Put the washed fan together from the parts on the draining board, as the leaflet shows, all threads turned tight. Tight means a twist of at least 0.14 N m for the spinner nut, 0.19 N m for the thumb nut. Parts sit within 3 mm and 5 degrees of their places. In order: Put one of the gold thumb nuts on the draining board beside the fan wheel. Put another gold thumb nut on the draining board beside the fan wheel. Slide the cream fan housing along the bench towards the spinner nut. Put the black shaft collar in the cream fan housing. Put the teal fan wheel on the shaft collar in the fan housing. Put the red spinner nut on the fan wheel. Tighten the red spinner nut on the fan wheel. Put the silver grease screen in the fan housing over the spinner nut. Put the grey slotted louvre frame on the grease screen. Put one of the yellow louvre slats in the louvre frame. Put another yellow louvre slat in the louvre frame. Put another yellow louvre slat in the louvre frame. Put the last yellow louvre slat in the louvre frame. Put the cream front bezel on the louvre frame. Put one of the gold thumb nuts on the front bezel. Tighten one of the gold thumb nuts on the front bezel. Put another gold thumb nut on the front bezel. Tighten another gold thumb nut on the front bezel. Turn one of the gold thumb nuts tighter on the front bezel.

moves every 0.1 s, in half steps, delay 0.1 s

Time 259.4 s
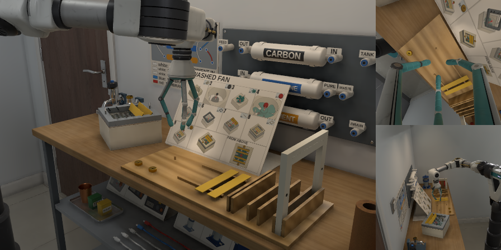C519 R497594521498599490594499465048t500469699i526515699m474515700e486508443

R595558367502542484500
R591558366504540484500
R585558372504540482500
R567556392503532486500
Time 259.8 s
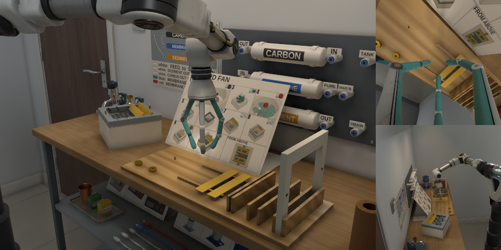C519 R513605499504600491582492443048t500469699i526515699m474515700e482498430

R548554418503524488500
R527544452503514492500
R512532477
hold
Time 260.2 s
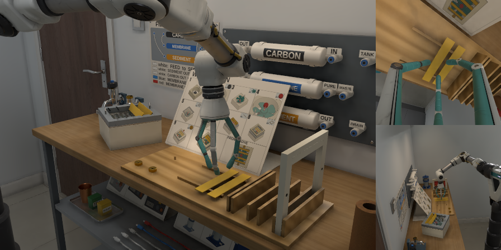C519 R522614486508599492573488432048t500469699i526515699m474515700e479493425

R498506498
hold
hold
hold
R496504500500502500500
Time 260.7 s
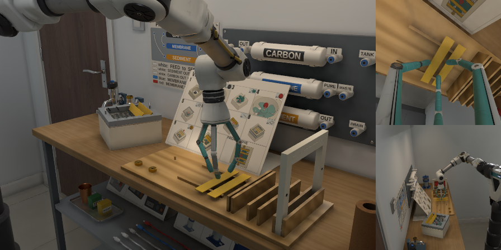C519 R523615485509599492572488432048t500469699i526515699m474515700e479494425

R496510500
R496518500
R498524500
R498526500
